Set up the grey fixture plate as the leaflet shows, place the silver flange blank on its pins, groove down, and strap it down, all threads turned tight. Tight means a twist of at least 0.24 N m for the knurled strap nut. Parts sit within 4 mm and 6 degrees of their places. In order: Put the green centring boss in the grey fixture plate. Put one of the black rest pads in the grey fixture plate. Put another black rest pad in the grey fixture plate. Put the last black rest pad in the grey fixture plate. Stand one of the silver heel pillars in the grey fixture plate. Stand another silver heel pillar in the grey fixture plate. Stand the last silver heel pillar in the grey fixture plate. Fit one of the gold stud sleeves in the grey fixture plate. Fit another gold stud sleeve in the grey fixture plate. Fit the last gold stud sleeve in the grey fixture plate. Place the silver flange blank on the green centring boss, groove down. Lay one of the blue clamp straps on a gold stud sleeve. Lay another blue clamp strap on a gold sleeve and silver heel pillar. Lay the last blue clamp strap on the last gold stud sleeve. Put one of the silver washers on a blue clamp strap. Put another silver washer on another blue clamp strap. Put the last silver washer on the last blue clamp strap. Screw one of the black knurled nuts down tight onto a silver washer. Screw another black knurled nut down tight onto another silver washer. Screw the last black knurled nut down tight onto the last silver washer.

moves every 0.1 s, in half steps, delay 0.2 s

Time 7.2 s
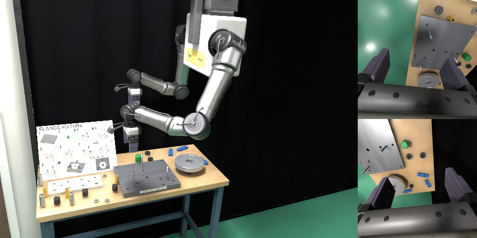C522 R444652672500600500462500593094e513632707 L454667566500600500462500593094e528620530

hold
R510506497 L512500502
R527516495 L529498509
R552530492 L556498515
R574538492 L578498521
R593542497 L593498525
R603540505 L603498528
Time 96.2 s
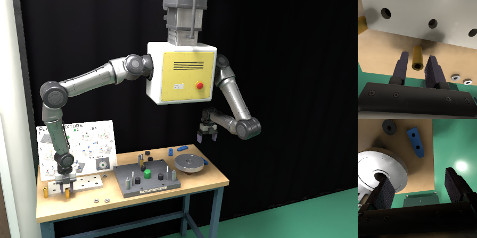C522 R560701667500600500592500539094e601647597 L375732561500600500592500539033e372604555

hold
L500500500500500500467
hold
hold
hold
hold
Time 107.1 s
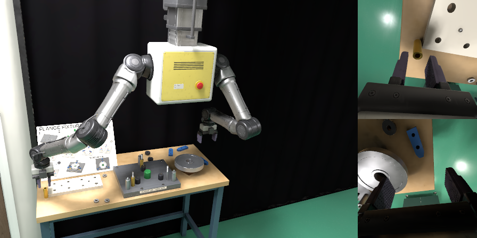C522 R560701667500600500592500539094e601647597 L349724560500600500592500539033e417639537

hold
hold
L500512500
L502526501
L502532501
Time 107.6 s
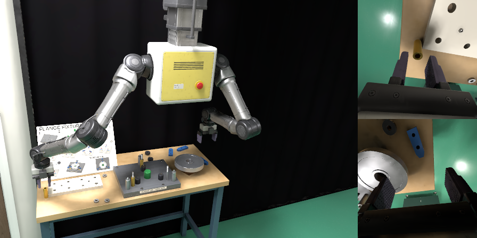C522 R560701667500600500592500539094e601647597 L349724560500600500592500539033e417639537

L500530500
L500524500
L500518500
L500510500
hold
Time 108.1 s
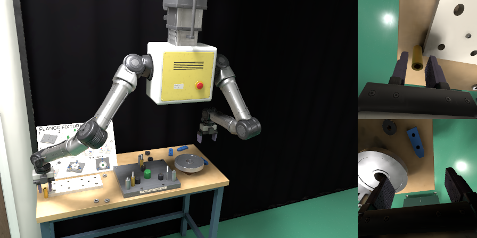C522 R560701667500600500592500539094e601647597 L349732560500600500592500539033e416642541

hold
L500500500500500500466
hold
hold
hold
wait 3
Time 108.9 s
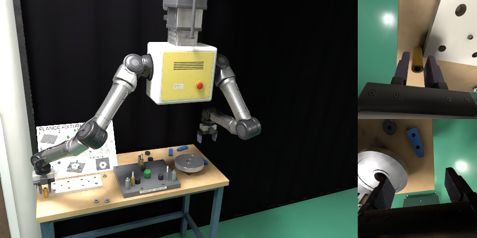C522 R560701667500600500592500539094e601647597 L349733560500600500592500539024e416643542

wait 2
L500498500
L500492500
L500476500
L502456501
L510430502
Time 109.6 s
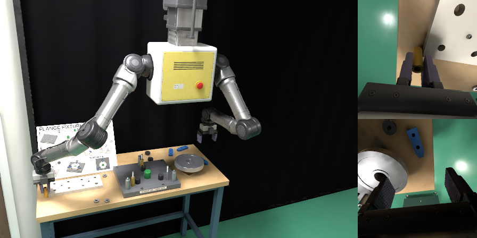C522 R560701667500600500592500539094e601647597 L349732560500600500592500539018e416642541

L523410507500496500500e531466452
L549410517501492498500
L577424529501488498500
L593440542501484498500
L600450553501482498500
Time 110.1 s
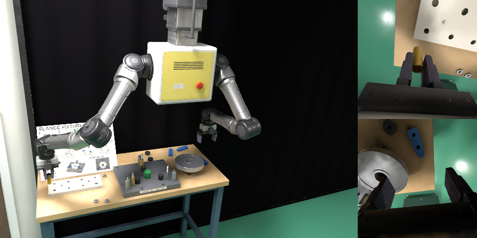C522 R559701667500600500592500539094e601647597 L357711563500600500590500543018e423635530

L600462564500482500500
L600470570500482500500
L599476576501482498500e563530515
L595480581501482498500
L592484584501482498500
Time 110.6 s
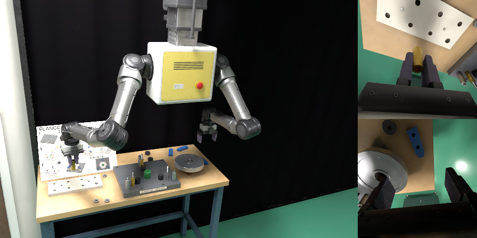C522 R560701667500600500592500539094e601647597 L383700578499600499582501557018e441634525

L590486584500482500500
L590488584500482500500
L591490586503482499500
L592492584503484499500
L593492581500484500500
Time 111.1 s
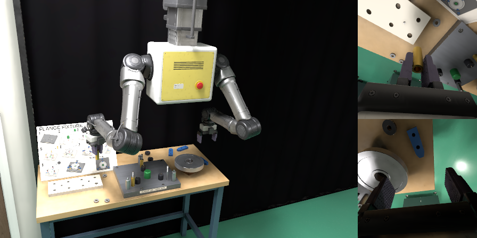C522 R560701667500600500592500539094e601647597 L408696601500600499572501570018e455645534

L598492574500482500500
L602494569501480498500
L606496558501482498500
L607498545500482500500
L607498528500482500500e565480508
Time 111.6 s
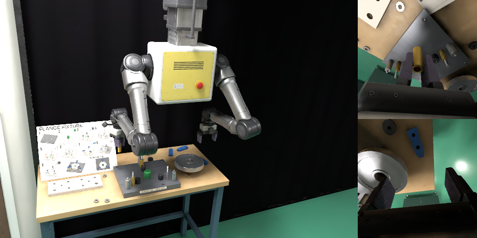C522 R560701667500600500592500539094e601647597 L434694621500600500559500581018e472654549

L610498514500482500500e538472480
L611498495500484500500e531460463
L615500480501484498500e524450449
L617502461501484498500e527434440
L612504447501486498500e512430434
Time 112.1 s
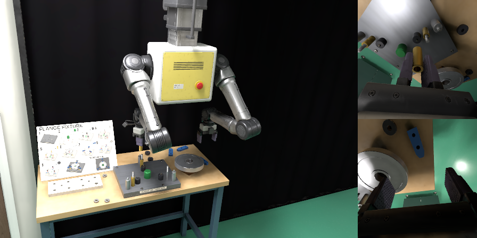C522 R559701667500600500592500539094e601647597 L464693625499600500545501590018e488648549

L606506436501486498500e480440428
L597508430501488498500e447460433
L585512430501490498500e428478447
L569516436498492499500e427496466
L544522457e439512485
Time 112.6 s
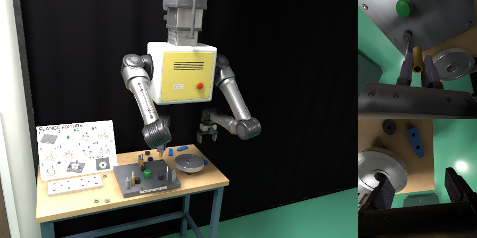C522 R560701667500600500592500539094e601647597 L492695610500600500533500595018e486633532

L521524478e451522499
L505516493e471518504
L499506497500500500500
hold
hold
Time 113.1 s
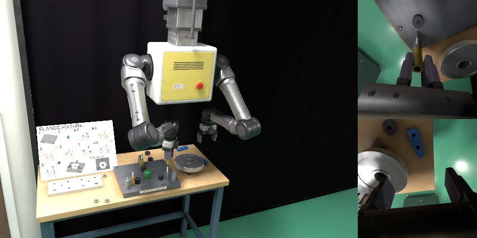C522 R559701667500600500592500539094e601647597 L501699602500600500530500595018e473635528

hold
hold
L499506502e490508505
L499514504e480516507
L499516502e477518509
L500512500e480516507
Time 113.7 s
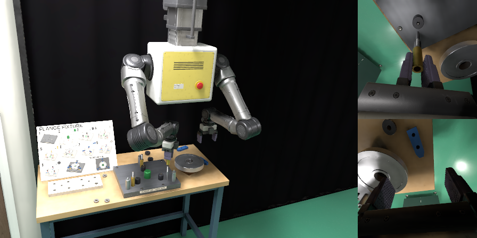C522 R560701667500600500592500539094e601647597 L501700602499600500530500595018e472635528

L501510498e486510503
L500510500
L499506502
L499502502
L500500500
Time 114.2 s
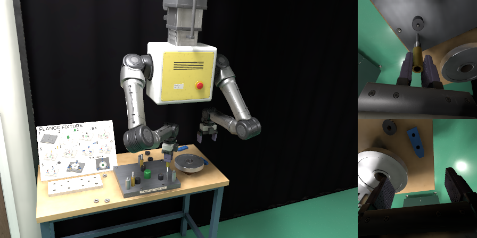C522 R560701667500600500592500539094e601647597 L501704602500600500530500595018e467639530

hold
L500502500
L500520500
L500540500
L500556500
L500564500
L500566500e490524520
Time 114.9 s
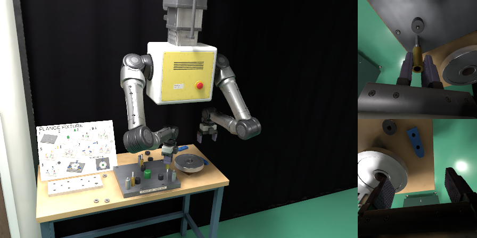C522 R560701667500600500592500539094e601647597 L500708602500600500530500595018e467640531

L500558500501500498500e488522519
L498542499e492514514
L500526500e497508507
L500512500
hold
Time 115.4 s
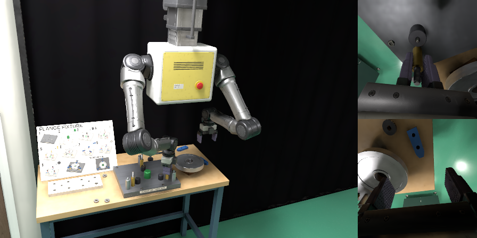C522 R560701667500600500592500539094e601647597 L500724602500600500530500595018e465645536

hold
L500502500500500500540
L500502500500500500540
L500502500500500500540
L500500500500500500540
L500498500500500500540
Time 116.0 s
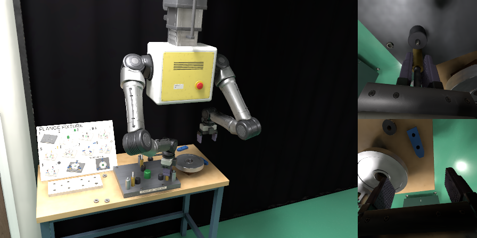C522 R560701667500600500592500539094e601647597 L501725602500600500530500595021e465646536

L500500500500500500540
L500500500500500500540
L500500500500500500532
hold
hold
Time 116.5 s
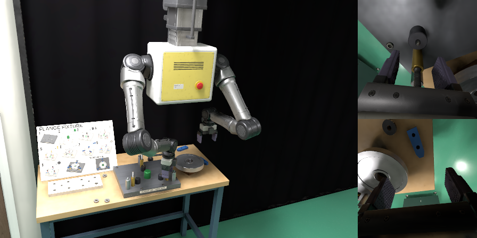C522 R560701667500600500592500539094e601647597 L500725602500600500530500595066e465646536

hold
hold
L499492502
L495476507500502500500
L489464524500506500500
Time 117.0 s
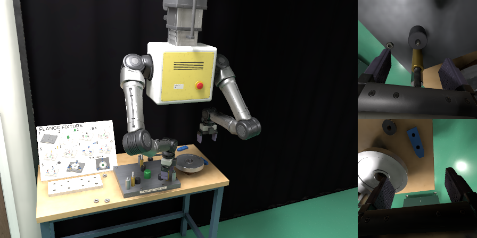C522 R560701667500600500592500539094e601647597 L501725602500600500530500595089e465646536

L479460550500514500500
L482466570500524500500
L499474577500530500500e493548557
L530484573500536500500
L561490564500542500500
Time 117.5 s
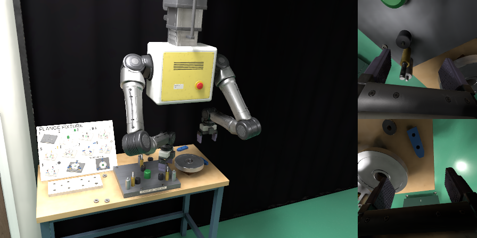C522 R559701667500600500592500539094e601647597 L497717612500600500540500592089e464649540

L583496557500546500500
L591500552500546500500
L581508550500542500500e533528577
L561516547500536500500
L536524535500526500500
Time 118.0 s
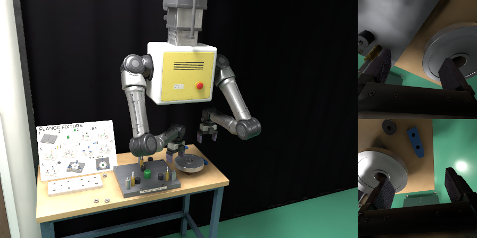C522 R560701667500600500592500539094e601647597 L513715629500600500572500570089e471660559

L517528517
L505524504501504498500
L500512500
hold
L500500500
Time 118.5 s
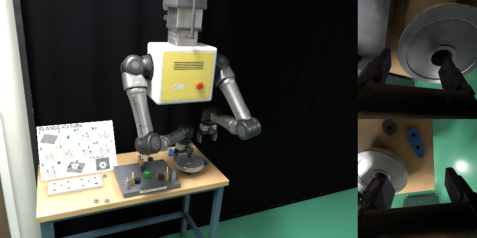C522 R560701667500600500592500539094e601647597 L523721636500600500584500554089e475664571

hold
L500504500
L499512502
L499516502
L499516502
L500514500
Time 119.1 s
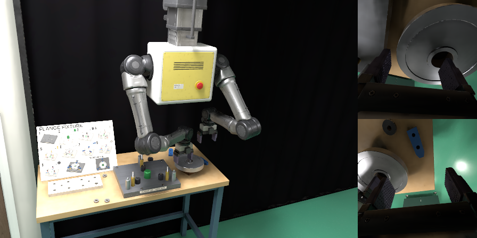C522 R560701667500600500592500539094e601647597 L523722636500600500584500554089e475664571

L500514500
L500510500
hold
hold
hold
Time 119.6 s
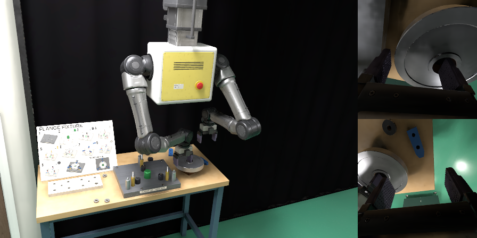C522 R560701667500600500592500539094e601647597 L523726637500600500584500554089e474665572

L500510500
L500516500
L500512500
hold
hold
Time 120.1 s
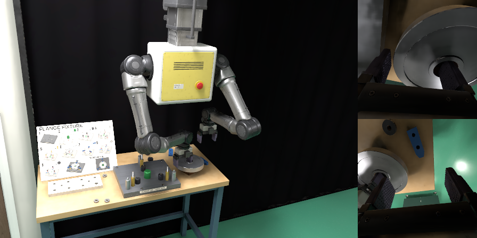C522 R560701667500600500592500539094e601647597 L523728637500600500584500554089e474665573

hold
L500500500500500500460
L500500500500500500460
L500500500498500499460
L500500500500500500460
L500500500500500500490
L500500500500500500490
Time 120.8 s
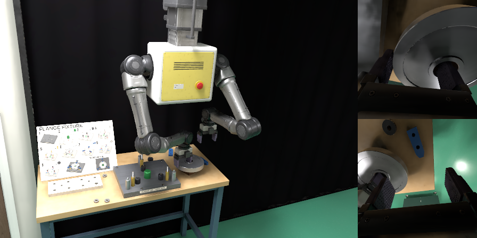C522 R560701667500600500592500539094e601647597 L523728637500600500584500554081e474665573

L500500500500500500490
L500498500
L500484500
L500466500
L496438499e495496485
L487414495
L466400483504502495500
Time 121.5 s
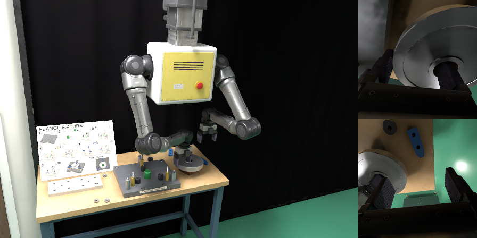C522 R559701667500600500592500539094e601647597 L522725636498600498584503554081e475665572

L445412470503504497500
L433434462503506497500
L424454458501506496500e427490449
L421464455501506496500
L416470455503506497500
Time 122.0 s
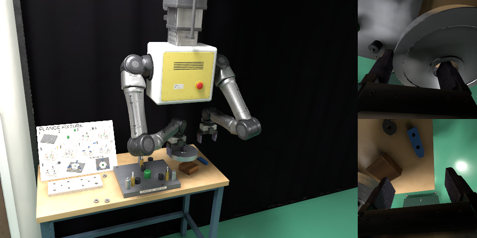C522 R560701667500600500592500539094e601647597 L509706628498600499586502551081e467662562

L417476453503506497500
L415480453502508494500
L415486453501508496500e400460453
L415488453503506497500e396454458
L415494453503506497500
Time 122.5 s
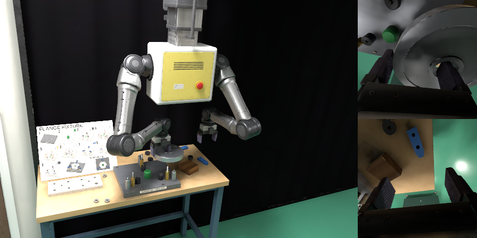C522 R560701667500600500592500539094e601647597 L486701616499600499589502545081e445657549

L415502453501506496500
L424518458501506496500
L440538466504506495500
L462546477
L483540487
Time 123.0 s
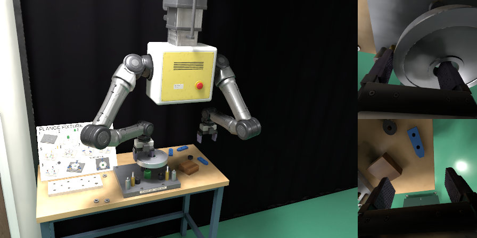C522 R559701667500600500592500539094e601647597 L465706604498600499592502540081e420643540

L498524499
L501506503
hold
hold
hold
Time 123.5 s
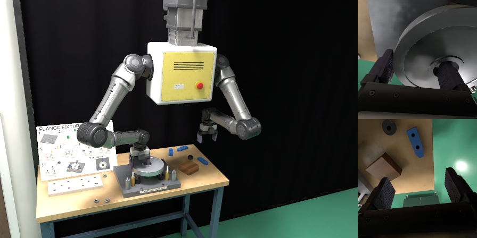C522 R560701667500600500592500539094e601647597 L461715601498600500592501539081e416641539

L502502501502500494500
L500514500
L500516500502500494500
L500508500
L500506500
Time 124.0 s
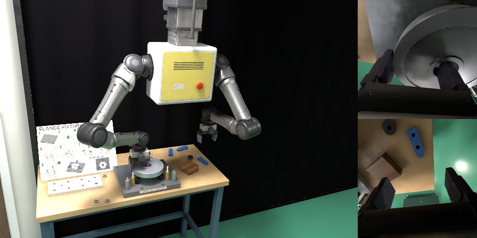C522 R560701667500600500592500539094e601647597 L461718601499600500592501539081e416642540

L500504500
L502504501
L502504501
L500504500
L500504500
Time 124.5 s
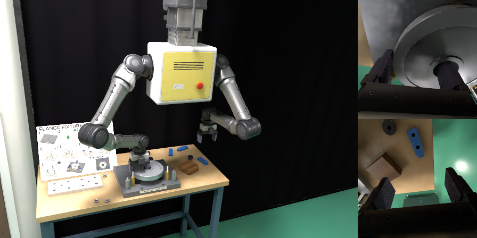C522 R560701667500600500592500539094e601647597 L461722601499600500592501539081e417643541

hold
hold
L498508499499500502510
L498508499499500502507
hold
hold
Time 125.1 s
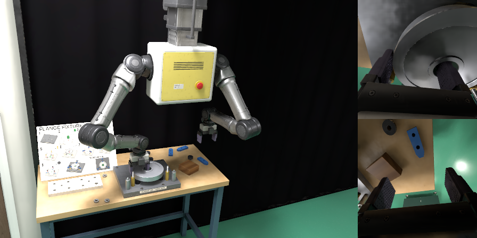C522 R559701667500600500592500539094e601647597 L461723601500600500592500539081e418643541

hold
L500500500
L500496500
L500486500
L498476499e487492499
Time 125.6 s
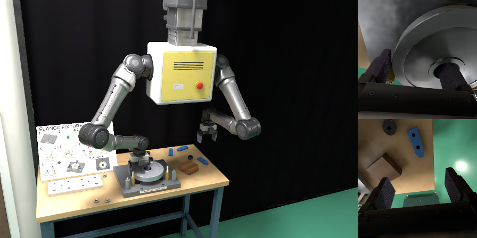C522 R560701667500600500592500539094e601647597 L461724601500600500592500539088e418643541

L498466499
L497462501
L501474498
hold
L500500500
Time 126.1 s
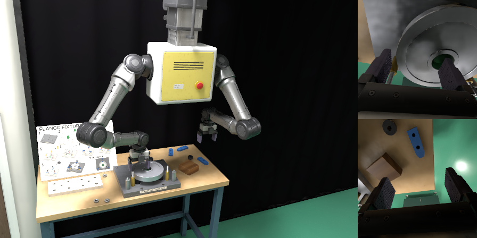C522 R560701667500600500592500539094e601647597 L461717601500600500592500539088e415641540

hold
L501498503500500500460
L505482508500502500460
L510468523500504500460
L523466552500506500500
L537474578500508500460
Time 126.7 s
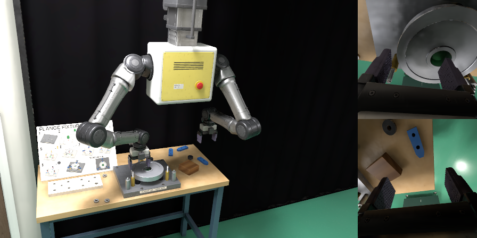C522 R560701667500600500592500539094e601647597 L461714602500600500592500539088e415641540

L547484597501512498500
L548494604500512500500
L548500604500512500500
L548502604500512500500e551562601
L547502606500514500500
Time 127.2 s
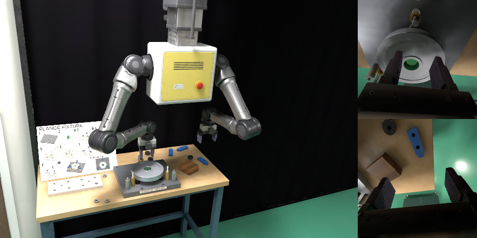C522 R560701667500600500592500539094e601647597 L471709623500600500595500531048e427656554

L549504608500514500500
L550508605501512498500
L548510604501512498500
L548514604500512500500
L548516604500512500500
